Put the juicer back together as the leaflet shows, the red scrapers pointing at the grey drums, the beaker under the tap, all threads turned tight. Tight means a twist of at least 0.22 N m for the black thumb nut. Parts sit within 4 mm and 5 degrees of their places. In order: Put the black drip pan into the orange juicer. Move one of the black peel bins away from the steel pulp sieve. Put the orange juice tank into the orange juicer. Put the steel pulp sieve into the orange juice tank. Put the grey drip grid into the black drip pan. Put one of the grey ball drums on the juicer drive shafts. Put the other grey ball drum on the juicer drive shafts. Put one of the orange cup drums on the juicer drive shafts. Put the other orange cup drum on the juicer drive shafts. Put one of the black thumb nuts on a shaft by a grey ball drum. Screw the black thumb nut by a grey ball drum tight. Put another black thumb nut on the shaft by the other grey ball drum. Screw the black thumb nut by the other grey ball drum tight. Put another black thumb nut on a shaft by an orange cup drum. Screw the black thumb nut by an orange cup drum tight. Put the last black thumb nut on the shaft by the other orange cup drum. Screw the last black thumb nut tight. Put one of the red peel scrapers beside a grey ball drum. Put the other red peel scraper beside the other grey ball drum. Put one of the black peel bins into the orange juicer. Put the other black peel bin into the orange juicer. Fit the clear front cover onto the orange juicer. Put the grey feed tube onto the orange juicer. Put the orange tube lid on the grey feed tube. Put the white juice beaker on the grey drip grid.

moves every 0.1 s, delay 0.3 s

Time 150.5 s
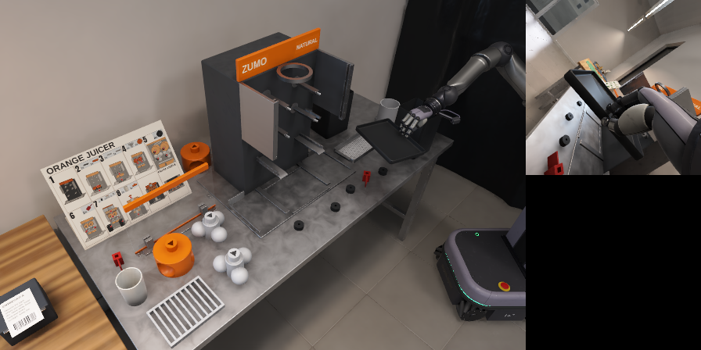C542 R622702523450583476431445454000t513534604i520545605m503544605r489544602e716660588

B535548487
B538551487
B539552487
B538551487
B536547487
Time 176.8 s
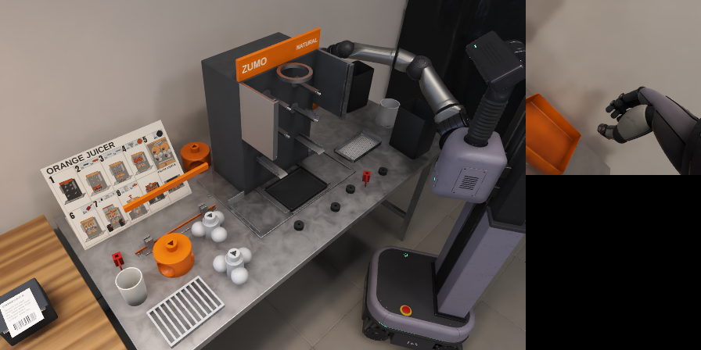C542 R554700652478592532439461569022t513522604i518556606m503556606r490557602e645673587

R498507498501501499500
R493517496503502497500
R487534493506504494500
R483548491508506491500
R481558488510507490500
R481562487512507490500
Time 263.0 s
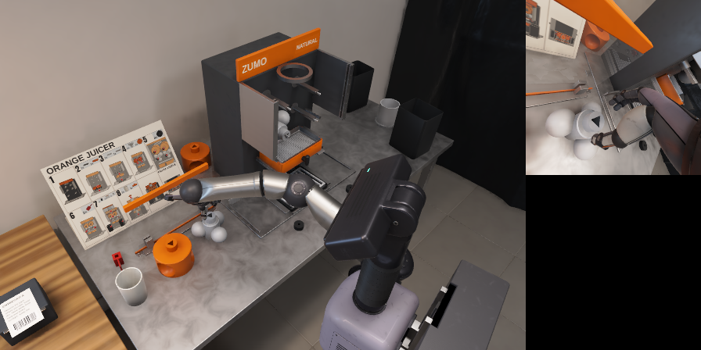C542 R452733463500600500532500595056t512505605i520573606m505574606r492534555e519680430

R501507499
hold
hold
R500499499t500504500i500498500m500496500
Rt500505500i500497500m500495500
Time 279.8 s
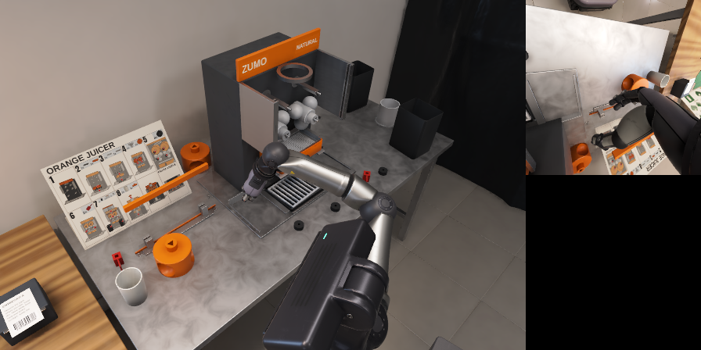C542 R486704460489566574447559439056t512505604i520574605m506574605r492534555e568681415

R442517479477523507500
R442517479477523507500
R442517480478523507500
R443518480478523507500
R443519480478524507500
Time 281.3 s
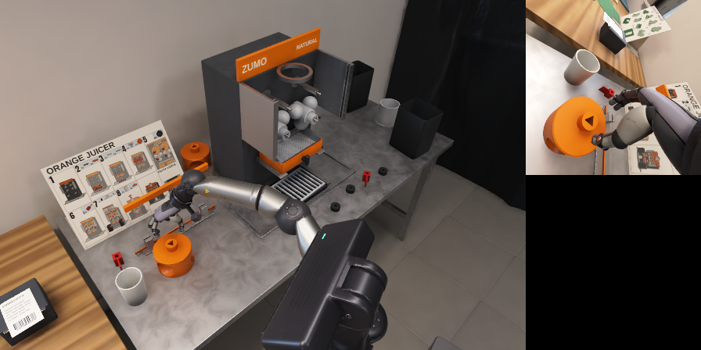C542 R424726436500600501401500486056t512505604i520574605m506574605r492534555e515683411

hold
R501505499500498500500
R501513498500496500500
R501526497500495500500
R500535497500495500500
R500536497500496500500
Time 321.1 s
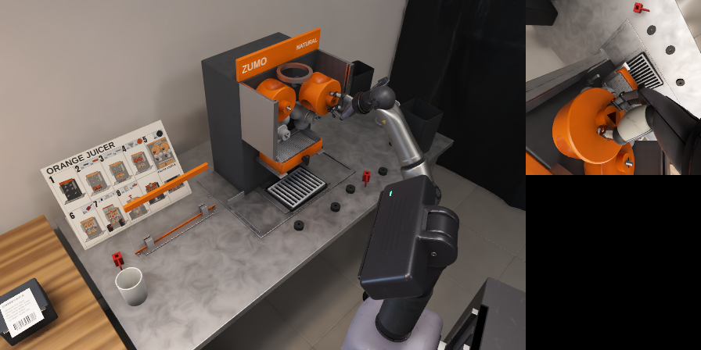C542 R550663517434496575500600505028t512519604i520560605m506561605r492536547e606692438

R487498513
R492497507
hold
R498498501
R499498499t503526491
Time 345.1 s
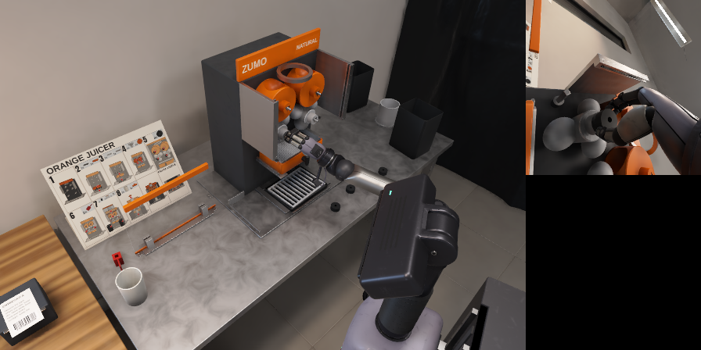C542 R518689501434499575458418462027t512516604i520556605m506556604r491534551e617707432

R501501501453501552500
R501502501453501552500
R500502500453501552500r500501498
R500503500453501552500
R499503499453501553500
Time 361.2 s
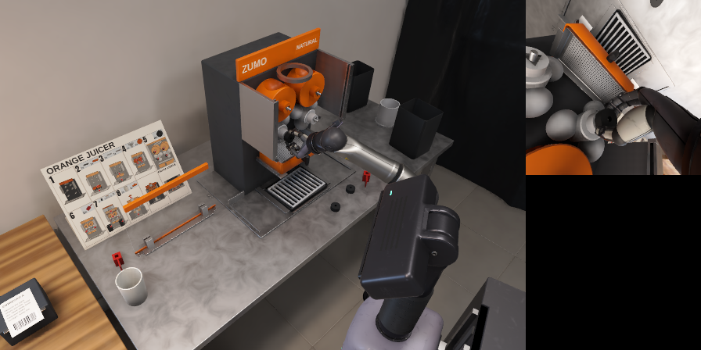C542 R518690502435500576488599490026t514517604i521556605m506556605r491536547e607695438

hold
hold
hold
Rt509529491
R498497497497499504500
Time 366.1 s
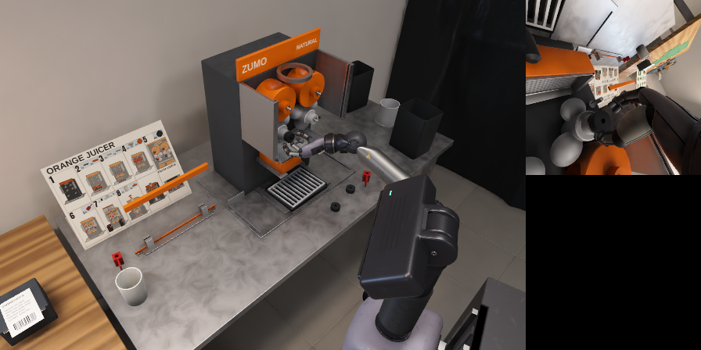C542 R521689498435500576431540440043t512512604i519567605m505567605r491534555e615708434

R501500497
hold
hold
hold
B496498495
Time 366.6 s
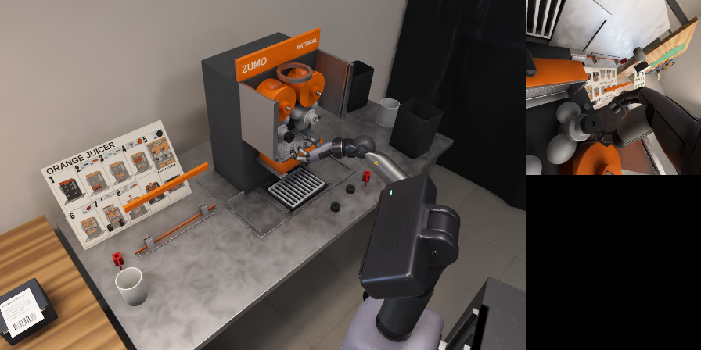C542 R525689493435500576431540440043t512512604i519567605m505567605r491534555e618713431

B485492483
B472486469
B465483461
B468485465
B481490479
hold
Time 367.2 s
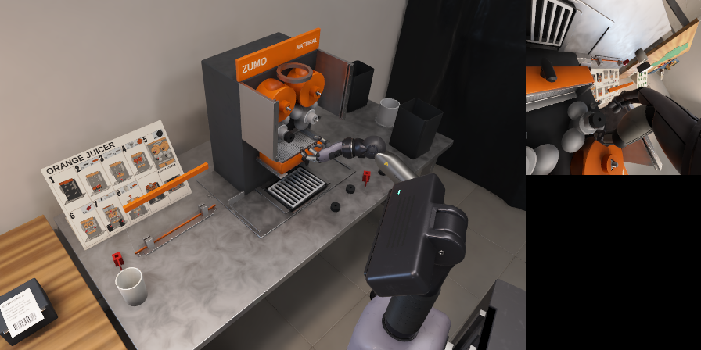C542 R538690494438501579428540443043t512512604i519567605m505567605r491534555e629713427

hold
hold
hold
hold
hold
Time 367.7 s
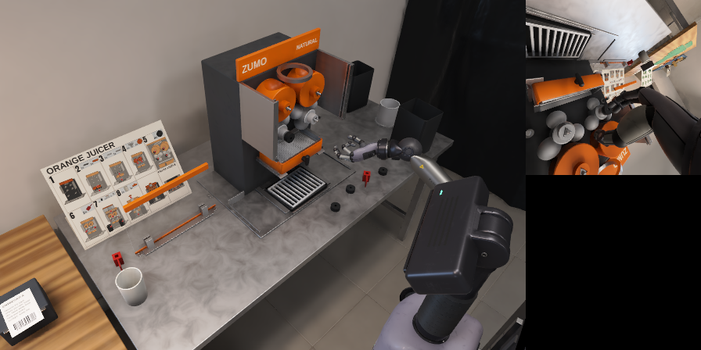C542 R560690495444500583424540448043t512512604i519567605m505567605r491534555e645712422

hold
R500499498502497497500t500495500i501505500m500506500
R502500497505494493500
R503502496508488488500t500495500
R504506496511484483500
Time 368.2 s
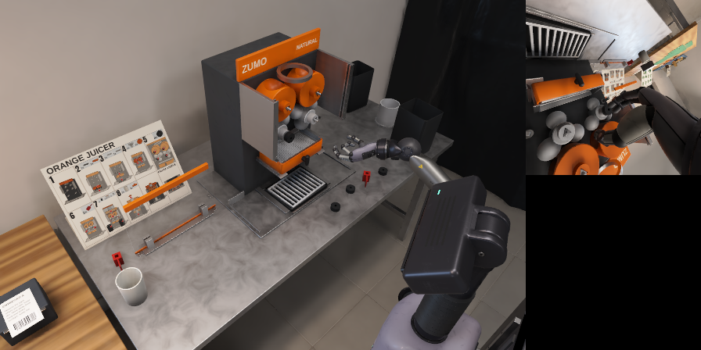C542 R560689495444500583424540448043t512512604i519567605m505567605r491534555e645713422

R503512496513480479500
R501517496514479477500
R499522497514478476500
R497525498513477476500
R496527498513477475500
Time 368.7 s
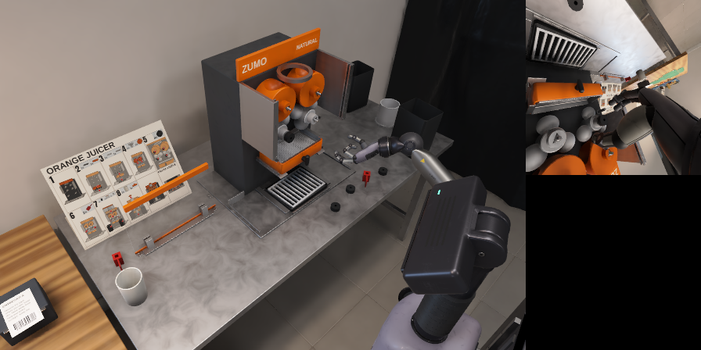C542 R561691493431502573441558443053t512506604i520572605m505573605r491534555e644710424

R496528499513477475500
R495530499513477475500
R495530499512478476500
R495530499512478476500
R496529500511477475500
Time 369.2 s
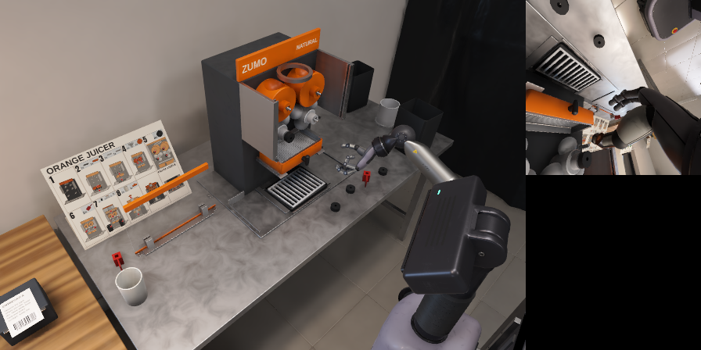C542 R560702492415517550484582444054t512506604i520572605m505573605r491534555e640703428

R496528500511477475500
R496527500511477475500
R496526500511477475500
R497525500511477475500
R498523501511477475500
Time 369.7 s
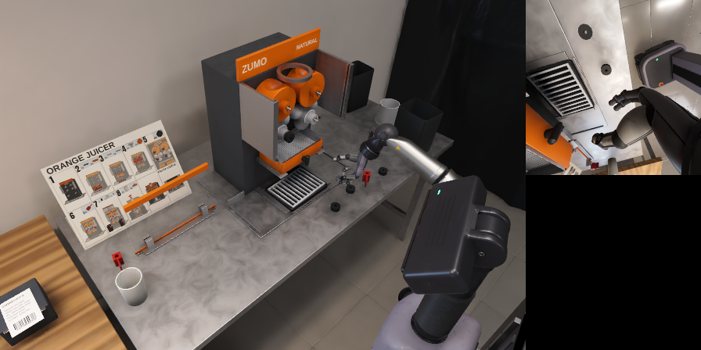C542 R558715491413541526530587461054t512506604i520572605m505573605r491534555e634695432

R499521500510477475500
R500519500510477475500
R500518500510477475500
R501517500510477475500
R501517500509476475500
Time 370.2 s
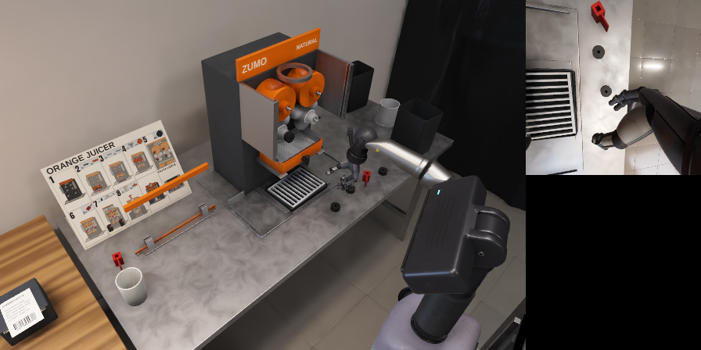C542 R557727491427568508567574490054t512506604i520572605m505573605r491534555e625688436

R502516500509476475500
R502516500509476475500
R503516500508476475500
R503515500508476476500
R503515500507476476500
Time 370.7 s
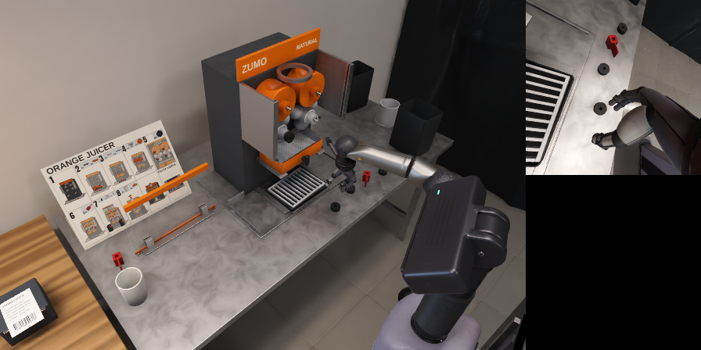C542 R559735491454589498586545524054t512506604i520572605m505573605r491534555e617683438

R502516500507478477500
R502513500505482481500
R501510500504487487500
R501505500502492493500
R500502499
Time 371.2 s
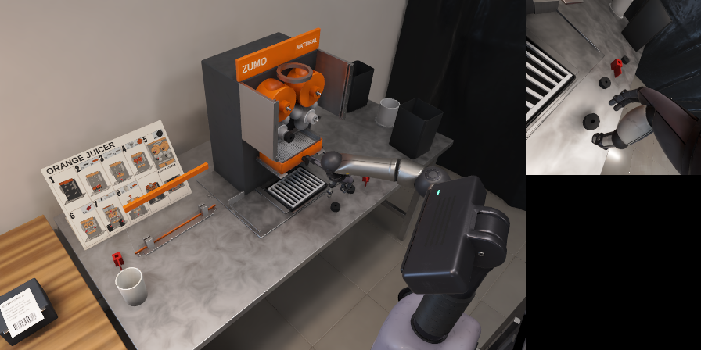C542 R561742491488599498582511556054t512506604i520572605m505573605r491534555e610681439

R500500499
hold
hold
hold
hold
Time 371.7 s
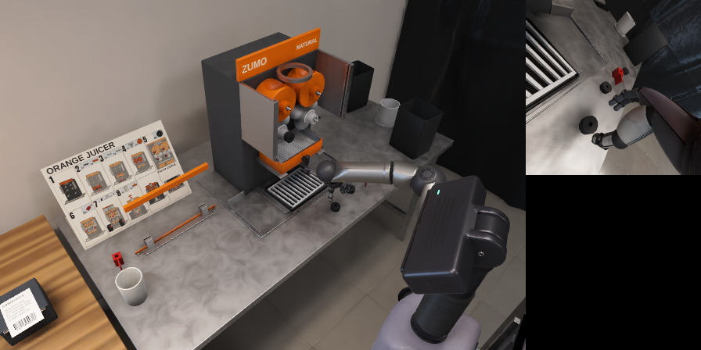C542 R562745492500600500576500566054t512506604i520572605m505573605r491534555e608681439

R501499500
hold
hold
R500499499
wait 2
R500505498
R500512498500500499500
R500524498
R500532498
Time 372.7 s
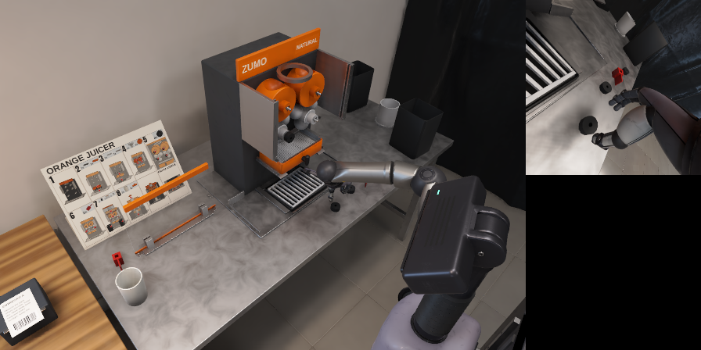C542 R562745492500600500576500565054t512506604i520572605m505573605r491534555e608681439

R500533498
R500527498
R500519499
R500512499
hold
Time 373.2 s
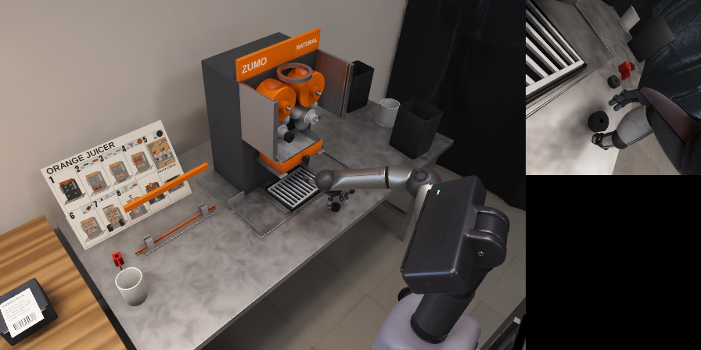C542 R562755491501600500576500565054t512506604i520572605m505573605r491534555e606684440

hold
hold
Rt500506500i500496500m500496500
Ri500495500m500495500
Rt500506500i500495500m500495500
Rt500505500i500495500m500495500
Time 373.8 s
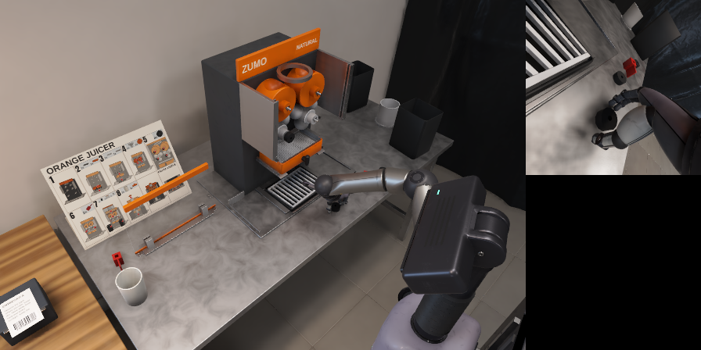C542 R562760491500600500576500565054t512506604i520572605m505573605r491534555e604685441

Rt500504500i500495500m500495500
Rt500504500i500495500m500496500
Rt500504500i500495500m500496500
Ri500495500m500496500
Rt500503500i500495500m500496500
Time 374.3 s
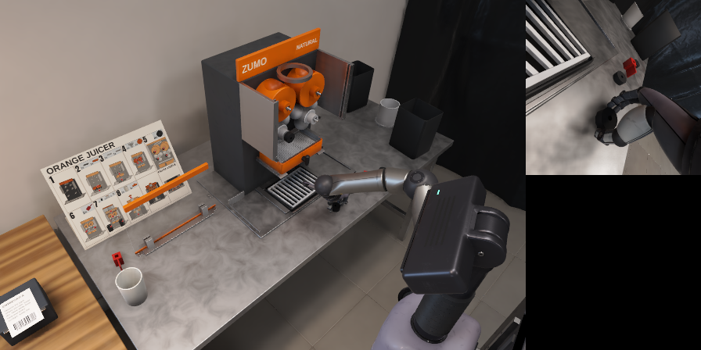C542 R562760491500600500576500565038t513514604i520565605m505565605r491534555e604685441

Rt500499500i500499500m500496500
Ri499499500m500501500
Rt501508499i499496499m500498499r500500499
Rt501518497i499491498m500494498r500500497
Rt502522494i499489497m500490497
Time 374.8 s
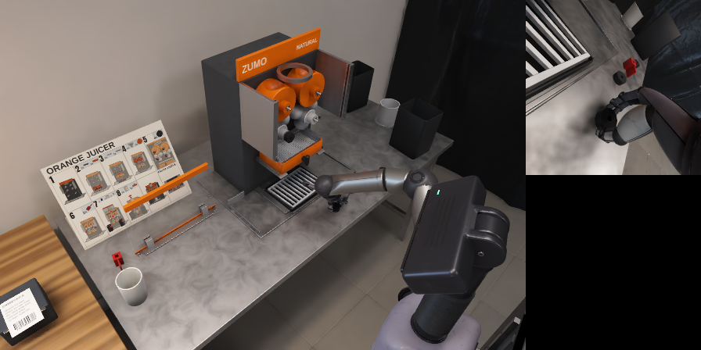C542 R562760491500600500576500565031t512516604i521559606m505560605r491534555e604685441

hold
R500494499t502521494i498487497m500490497r500500498
R500489499r500500498
R500480499r500500498
R500474499r500500498e508496498
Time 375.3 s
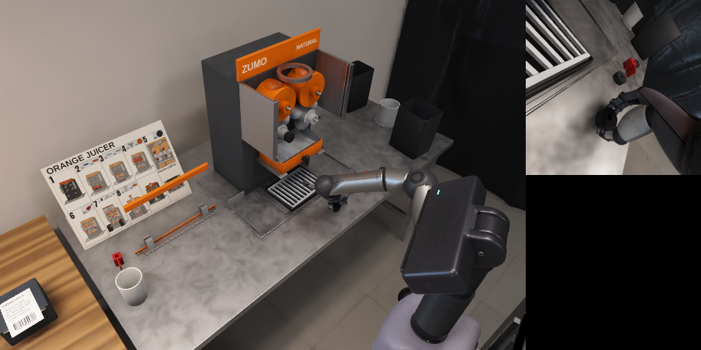C542 R562760491500600500576500565027t512519604i520559605m505559605r491534553e604685441

R499474499
R499479499t503521494r500501498
hold
R500494499
Rr500501499
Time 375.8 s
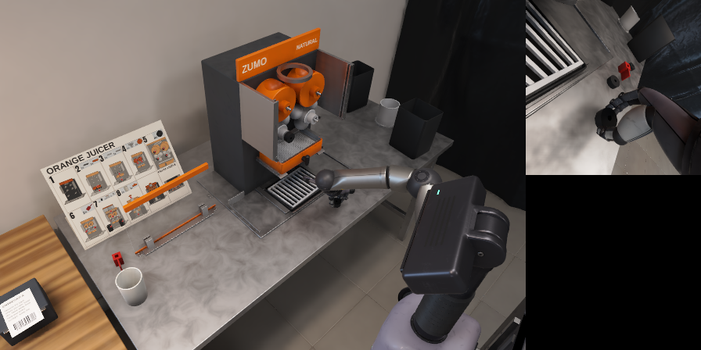C542 R562753491500600500576500565027t512519604i520558606m505559605r491534550e607684440

hold
hold
R499497501503497498500
R497495503507494495500
R494491506512489490500
R493488508516484486500
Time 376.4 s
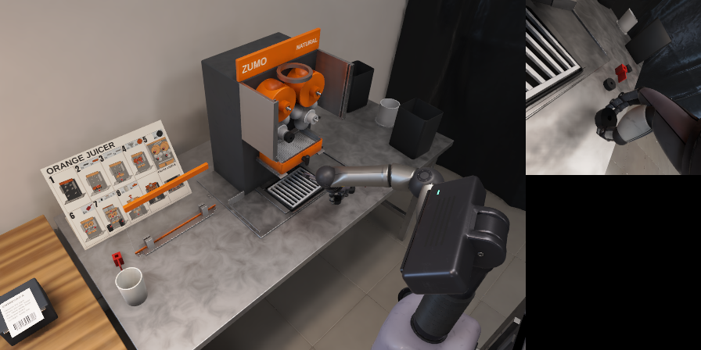C542 R562750491500600500576500565027t512519604i520558606m505559605r491536548e607683440

R491485510519481483500
R492485511520479482500
R492484511521478481500
R493484512521477481500
R493483512521477481500
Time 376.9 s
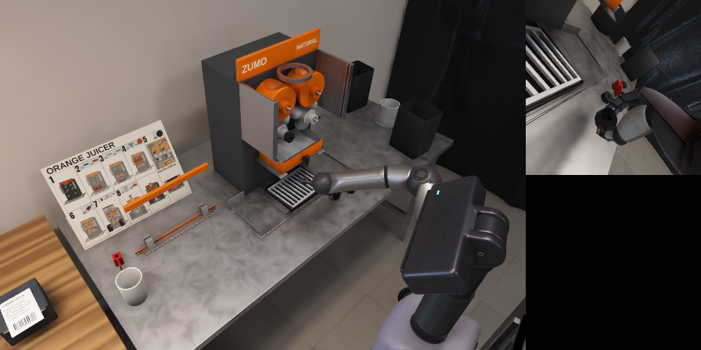C542 R561747495513598517563479575027t512519604i520558606m505559605r491536548e604681439

R493483512520477481500
R494483511520477481500
R495483511519477481500e502495498
R495482511519477481500e504495498
R495481511519477480500e504495498
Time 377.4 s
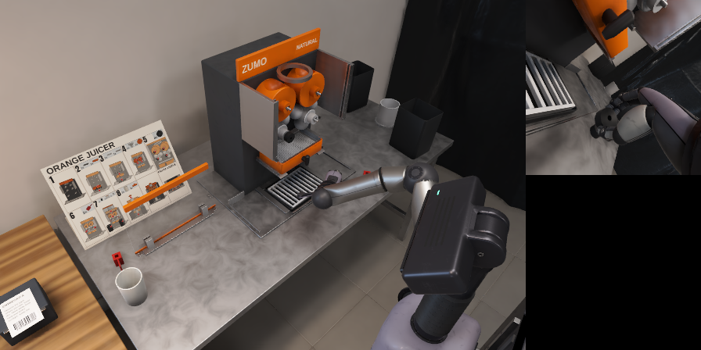C542 R558740501527582550528444578027t512519604i520558606m505559605r491536548e601677439

R495480511519477480500
R496480511519477480500
R496480511519477481500
R497479510519477481500
R497478509519476480500
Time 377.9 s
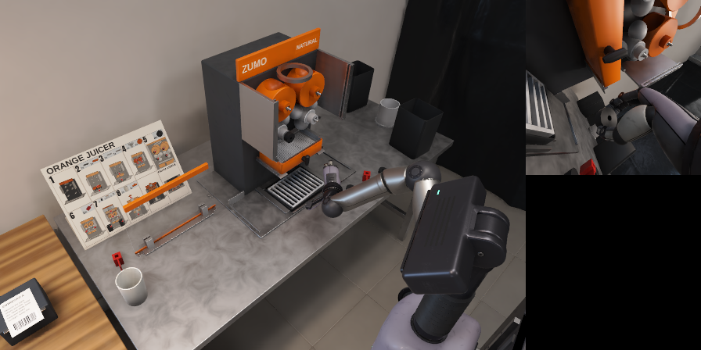C542 R556732507526558578485423562027t512519604i520558606m505559605r491536548e602675438

R497477509518476479500
R497477509518477479500
R497476509518477479500
R496475508518477479500
R497473507517477479500
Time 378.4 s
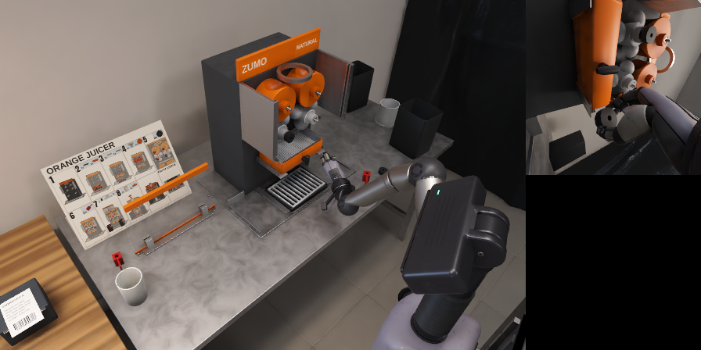C542 R555723512509529595447420530027t512519604i520558606m505559605r491536548e603670436

R497472506517478478500
R497471505517478478500
R497471505516478477500e494490495
R497469504515478477500
R497468504515478476500
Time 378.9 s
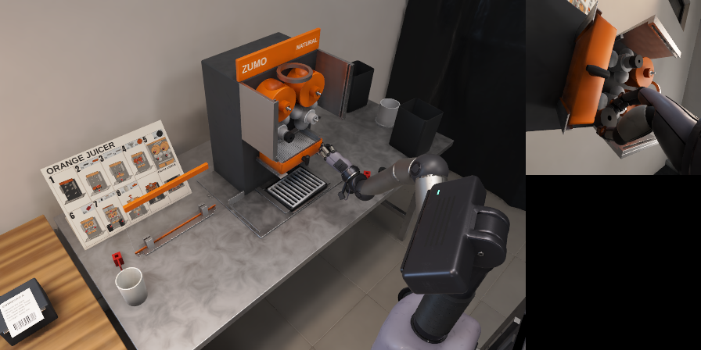C542 R552712516483506598422438490027t512519604i520558606m505559605r491536548e602665433

R498467503514478476500
R497467502513479475500
R498468501511480476500
R498473500509484480500
R499480500506489486500
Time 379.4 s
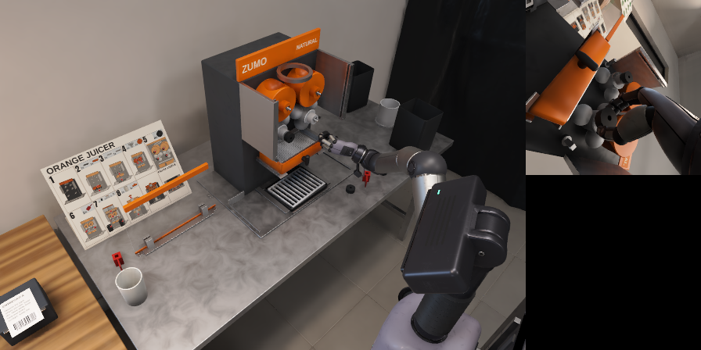C542 R550699518453496588416471454027t512519604i520558606m505558605r491536548e598661431

R499488500504494492500
hold
hold
hold
R500498498
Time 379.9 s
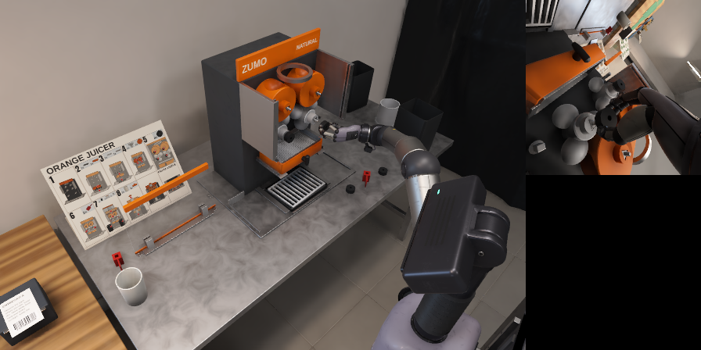C542 R549690518436501576424499436027t512519604i520558606m505558605r491536548e594661431

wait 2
R499499500
R497499502
R496499503501499500500
R495498504
R495499504501499501500
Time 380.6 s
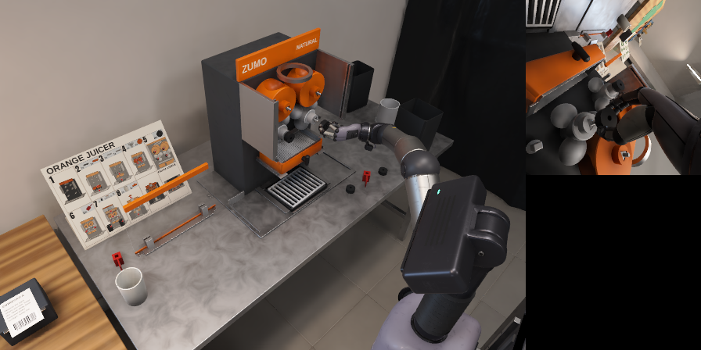C542 R549689518435501576424500435027t512519604i520558606m505558605r491536548e594661431

R495499504
R495499504
R495499505
R494499505
R494499505
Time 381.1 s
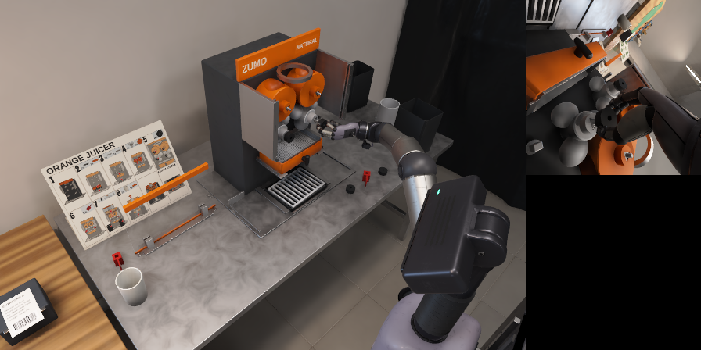C542 R547689520434500575425500434027t512519604i520558606m505558605r491536548e593664433

R495499504
R495499504
hold
hold
hold
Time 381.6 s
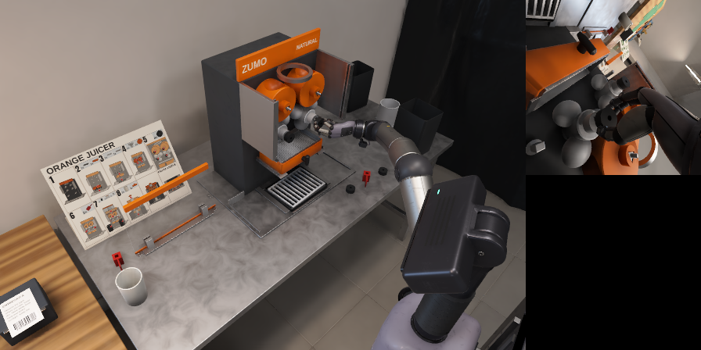C542 R545689523434500575425500434027t512519604i520558606m505558605r491536548e592667434

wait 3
Rt504526491i498485495m499489496r500501499
R498498499498501502500t504527491i498484495m499488496
R498498499486501516500
R498498500472500532500t504527491
R499498500461500544500
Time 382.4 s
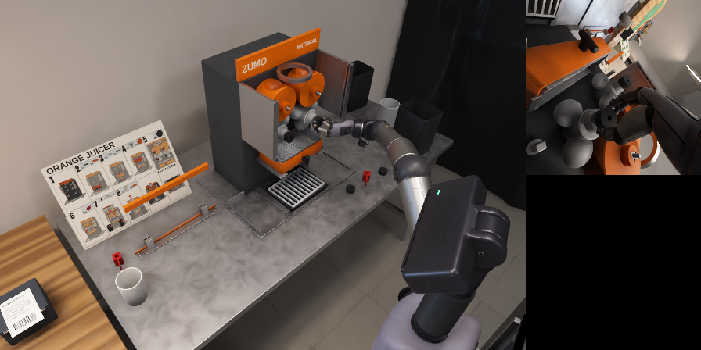C542 R545689523434500575425500434027t513519604i520558606m505558605r491536547e592668435

R499498500456500550500
R500498500455500552500
R500498500455500553500e522511504
R500498500455500553500
R499498500454499553500
